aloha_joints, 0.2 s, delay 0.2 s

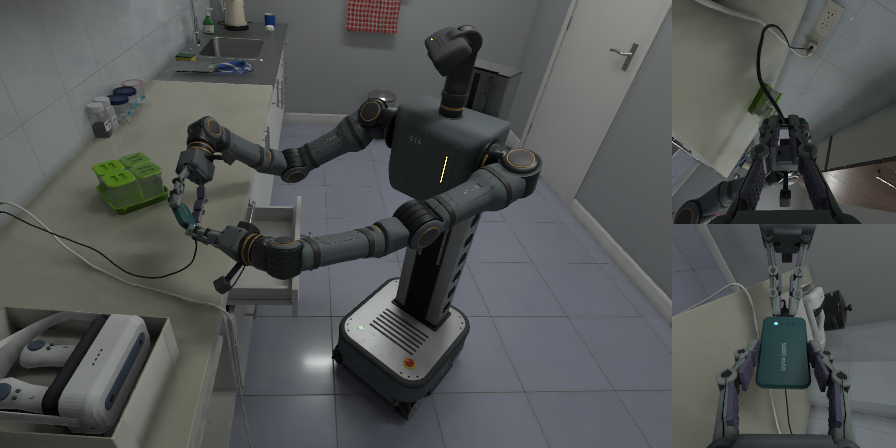R joints 43 35 85 76 -75 76, 682 -281 1001, 68 62 -40, 52 -2 85, 61. L joints 70 -20 29 66 -62 47, 706 -202 989, 22 -96 -18, 52 -4 85, 11. Torso joints 550. Camera 1022 440 1537, -61 -51 -60, -67 74 6
[1.226, -0.341, 0.504, 1.157, -1.090, 0.818, 0.10, 0.747, 0.612, 1.483, 1.322, -1.317, 1.323, 0.57, 0.550]

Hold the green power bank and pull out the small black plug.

[1.210, -0.289, 0.532, 1.171, -1.131, 0.814, 0.00, 0.743, 0.627, 1.490, 1.320, -1.310, 1.330, 0.49, 0.550]
